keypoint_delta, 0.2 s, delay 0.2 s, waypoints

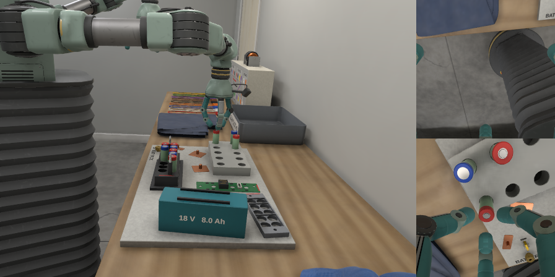R 46 271 1018, 0 100 0, -79 0 -62, 30, tips 0 -23 147, 20 12 147, -19 11 147. L -212 48 1219, 0 100 0, 47 0 -88, 142, tips 0 82 147, 71 -41 147, -71 -41 147. Base. Camera 379, 2 30 95, 100 -6 0

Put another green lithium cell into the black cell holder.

R500516500497499497504499502i500500500m500500500 L500500500 B500500500
